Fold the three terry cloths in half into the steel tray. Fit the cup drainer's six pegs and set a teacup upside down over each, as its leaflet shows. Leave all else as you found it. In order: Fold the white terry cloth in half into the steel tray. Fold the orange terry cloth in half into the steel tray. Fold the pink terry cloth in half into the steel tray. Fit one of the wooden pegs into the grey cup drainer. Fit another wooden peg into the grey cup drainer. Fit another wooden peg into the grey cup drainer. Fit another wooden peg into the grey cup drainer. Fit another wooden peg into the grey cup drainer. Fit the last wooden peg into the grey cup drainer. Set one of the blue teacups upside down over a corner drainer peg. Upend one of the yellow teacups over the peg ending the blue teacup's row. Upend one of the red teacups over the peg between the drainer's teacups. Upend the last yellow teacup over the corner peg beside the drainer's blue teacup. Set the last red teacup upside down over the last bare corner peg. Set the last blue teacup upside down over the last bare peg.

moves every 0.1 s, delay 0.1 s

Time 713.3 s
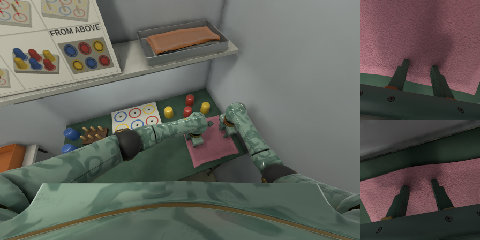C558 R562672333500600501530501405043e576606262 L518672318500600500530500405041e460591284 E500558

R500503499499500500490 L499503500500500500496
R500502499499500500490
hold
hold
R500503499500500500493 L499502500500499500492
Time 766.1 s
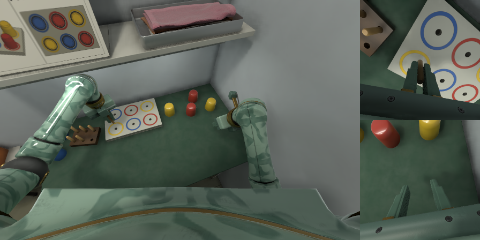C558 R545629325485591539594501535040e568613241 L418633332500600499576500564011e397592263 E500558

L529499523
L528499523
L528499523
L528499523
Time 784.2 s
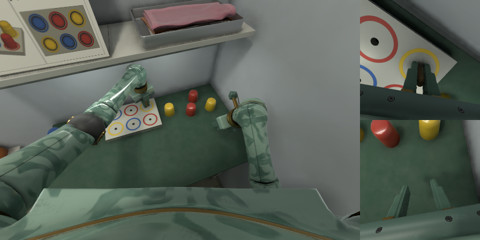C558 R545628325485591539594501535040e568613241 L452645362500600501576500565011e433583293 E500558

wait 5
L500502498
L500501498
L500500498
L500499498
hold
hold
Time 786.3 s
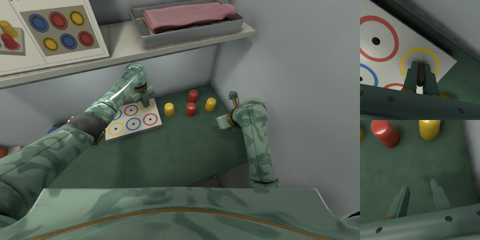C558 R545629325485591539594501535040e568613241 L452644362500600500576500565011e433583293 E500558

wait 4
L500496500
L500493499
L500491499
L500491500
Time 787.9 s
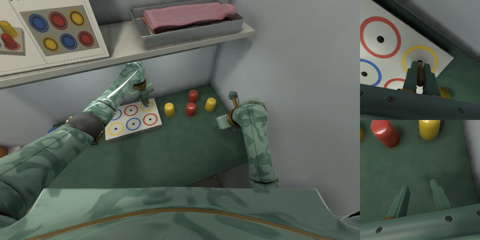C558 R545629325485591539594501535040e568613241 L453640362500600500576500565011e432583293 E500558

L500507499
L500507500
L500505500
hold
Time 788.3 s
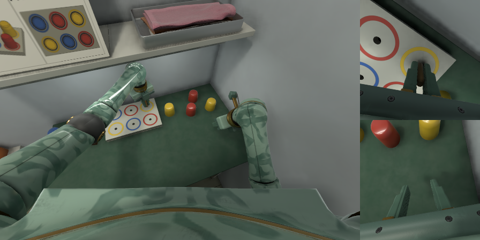C558 R545629325485591539594501535040e568613241 L453643362500600500576500565011e433583292 E500558

L500501499
hold
hold
hold
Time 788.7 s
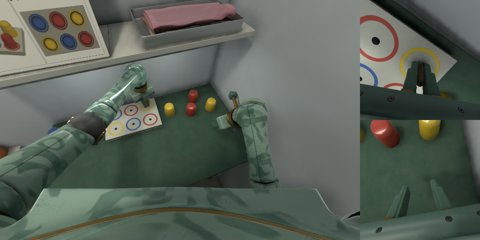C558 R545629325485591539594501535040e568613241 L453644362500600500576500565011e433584292 E500558

L500501500
L500504500
L500505500
L500507499
L500508499
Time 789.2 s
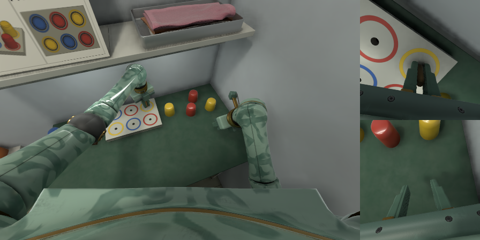C558 R545629325485591539594501535040e568613241 L453645362500600500576500565011e434583293 E500558

L500509499
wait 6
L500508499
hold
L500509499
hold
hold
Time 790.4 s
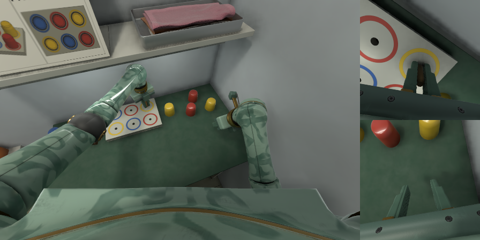C558 R545629325485591539594501535040e568613242 L452645362500600500576500565011e434583294 E500558

hold
hold
L500508499
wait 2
L500502500
L500503499
L500501499
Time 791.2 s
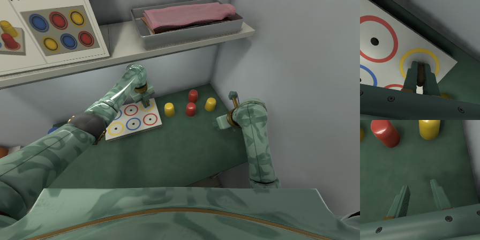C558 R545629325485591539594501535040e568613241 L452645362500600500576500565011e434583293 E500558

L500499499
L500498499
L500497499
hold
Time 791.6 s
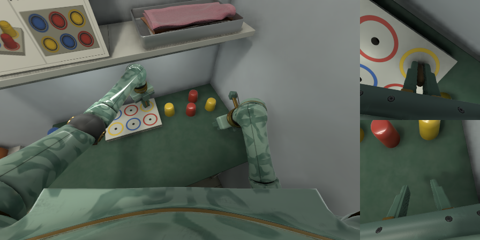C558 R545629325485591539594501535040e568613241 L453644362500600500576500565011e433584292 E500558

hold
L500499500
hold
hold
hold
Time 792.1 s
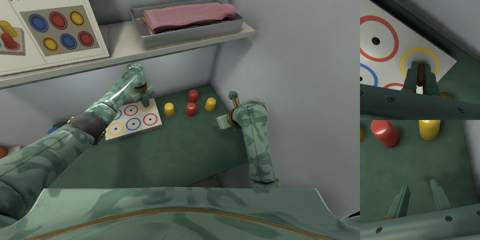C558 R545629325485591539594501535040e568613241 L453644362500600500576500565011e433583292 E500558

hold
L500501499
L500502499
L500502500
hold
L500500500
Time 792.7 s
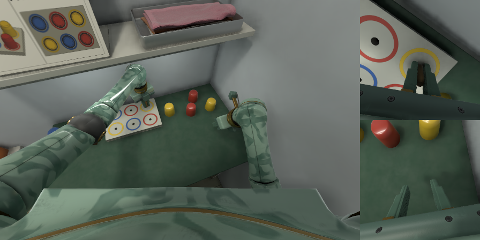C558 R545629325485591539594501535040e568613241 L453645362500600500576500565011e433583292 E500558

hold
L500500499
hold
hold
L500500499500500500517
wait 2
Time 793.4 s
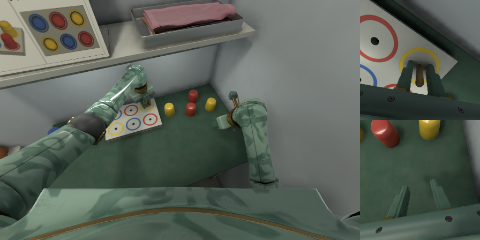C558 R545629325485591539594501535040e568613241 L453645362500600500576500565028e433584292 E500558

L500500500
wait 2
L500497500
L500493500
L500488500
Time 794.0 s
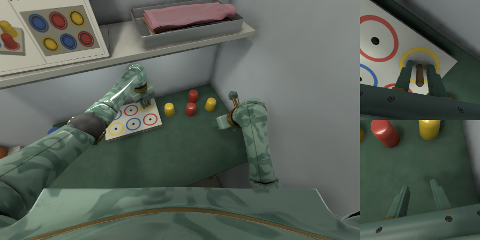C558 R545629325485591539594501535040e568613241 L453644362500600500576500565028e433584292 E500558

L500484499
L500482499
L499481499
L496482498
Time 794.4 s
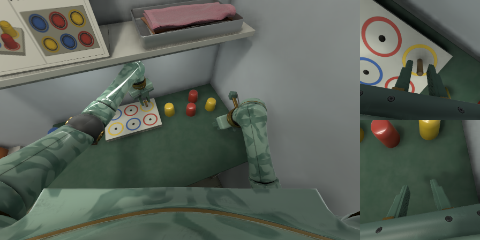C558 R545629325485591539594501535040e568613241 L453637361500600500576500565028e432584292 E500558

L492485495
L484490489
L476494484
L470498481
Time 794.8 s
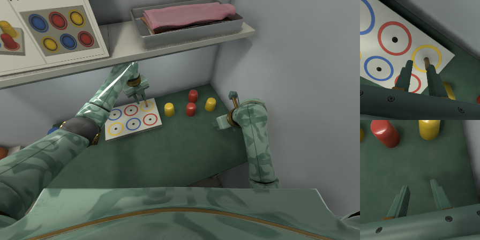C558 R545629325485591539594501535040e568613241 L447631358500600501576500565028e428585290 E500558

L465500479
L464501477499500499500
L464500477
L464500477
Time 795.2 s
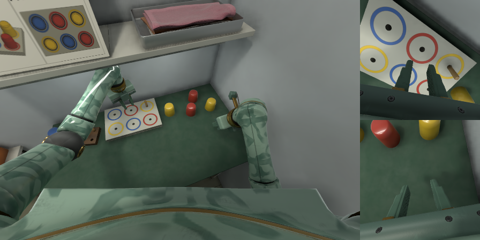C558 R545629325485591539594501535040e568613241 L433631349500600501576499564028e417590281 E500558

L464501477
L464501477
L464501478
L464501478
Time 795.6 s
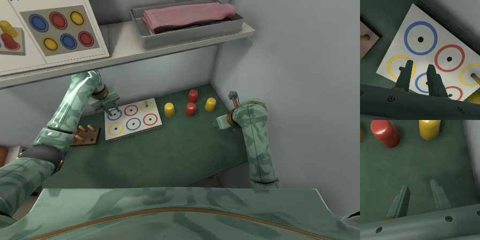C558 R545629325485591539594501535040e568613241 L417631339500600501577499564028e404592271 E500558

L464500478
L464500477
L465501478
L469503481
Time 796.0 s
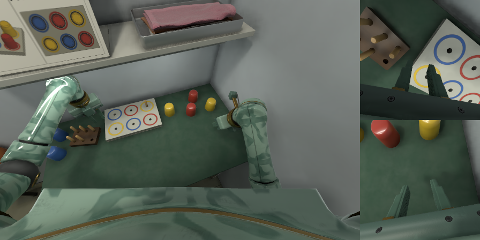C558 R545629325485591539594501535040e568613241 L402631329500600501577499564028e393591260 E500558

L476505485e492500483
L484508490e499504489
L492511494
L497514497
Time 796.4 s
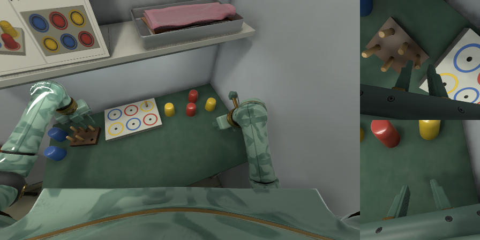C558 R545629325485591539594501535040e568613241 L392634324501600500577499564028e389590253 E500558

L499515499
L500515500
L501514500
L501512500
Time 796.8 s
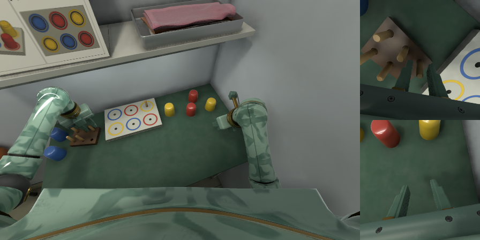C558 R545629325485591539594501535040e568613241 L392641323501600500577500564028e391592251 E500558

L500508500
L500504499
hold
hold
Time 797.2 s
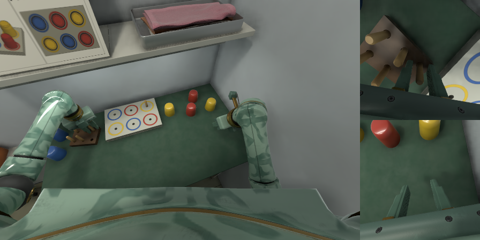C558 R545629325485591539594501535040e568613241 L392644323500600500577500564028e392594251 E500558

hold
L500499500500500500472
hold
L500500500
hold
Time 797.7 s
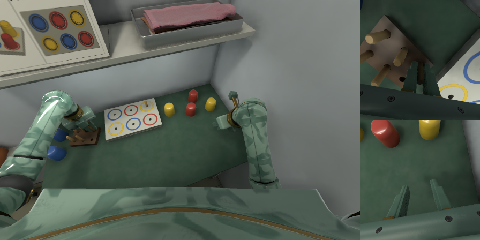C558 R545629325485591539594501535040e568613241 L392644323500600500577500564011e392594251 E500558

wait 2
L500497500
L500493500
L500489500
L500487500
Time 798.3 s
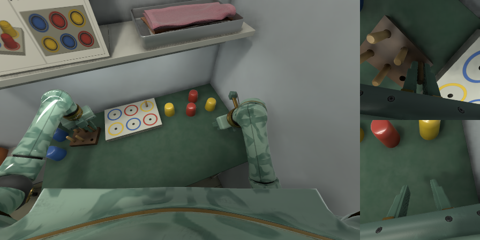C558 R545629325485591539594501535040e568613241 L392642323500600500577499564011e392593251 E500558

L500486500
L501486500
L507488501e501499504
L516491503
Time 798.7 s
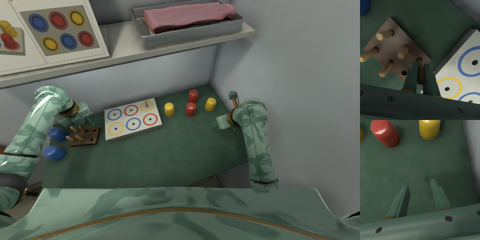C558 R545629325485591539594501535040e568613241 L392637324500600500577500564011e390591252 E500558

L527495506
L534497508
L537499508
L538499509
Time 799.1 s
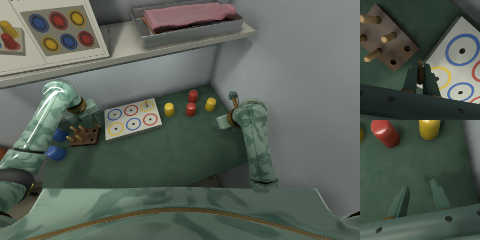C558 R545629325485591539594501535040e568613241 L402634326500600500577500564011e393592256 E500558

L539499509e519507515
L539499508e520507515
L539500508e520505515
L538499509e520504516
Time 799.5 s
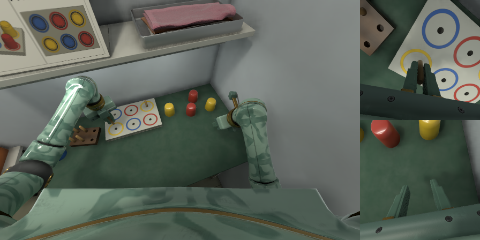C558 R545629325485591539594501535040e568613241 L419634330500600500577500564011e400595262 E500558

L538499509e521504516
L539499508e522503516
L539499508e524502515
L538499508
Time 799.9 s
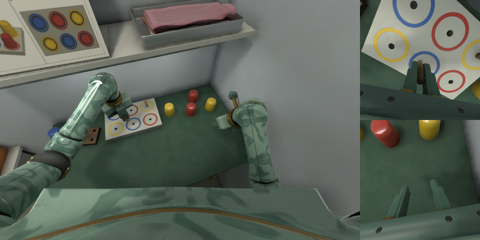C558 R545629325485591539594501535040e568613241 L436634334500600500577500564011e409596269 E500558

L538499508
L537499508
L532501507
L526502506
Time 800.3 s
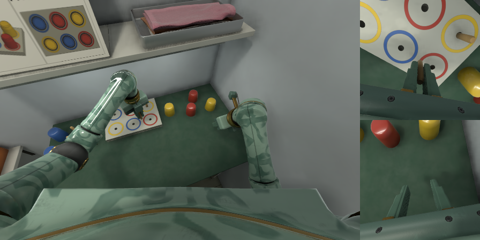C558 R545629325485591539594501535040e568613241 L452634338500600500576500564011e420596276 E500558

L517503504501500500500
L508503501
L503502500
hold
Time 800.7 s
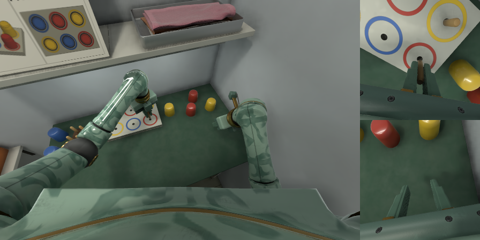C558 R545629325485591539594501535040e568613241 L460636340500600500576500565011e426596278 E500558

hold
hold
L499501499
L499503499
L499505499
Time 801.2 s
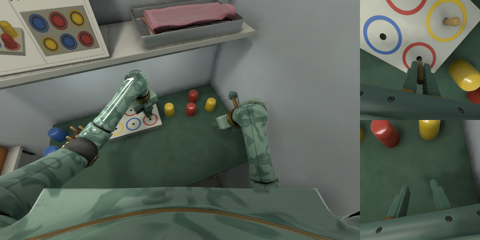C558 R545629325485591539594501535040e568613241 L460636340500600500576500565011e426596278 E500558

L499506499
L499505499
L500503500
L500502500
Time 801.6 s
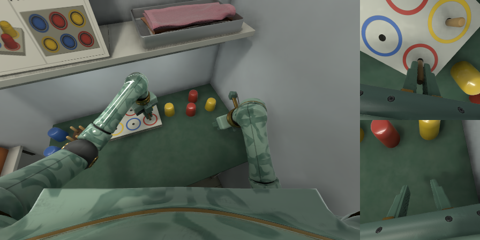C558 R545629325485591539594501535040e568613241 L460639339500600500576500565011e426597277 E500558

hold
hold
hold
L500500500
L500502500
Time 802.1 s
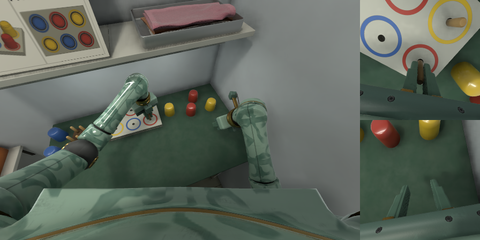C558 R545629325485591539594501535040e568613241 L460639339500600500576500565011e426597277 E500558

L500503500
L500504499
L500504499
L500504500
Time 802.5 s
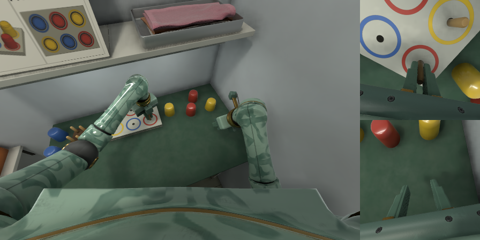C558 R545629325485591539594501535040e568613241 L460641339500600500576500565011e426597277 E500558

L500504500
L500504500
L500504499
L500504499
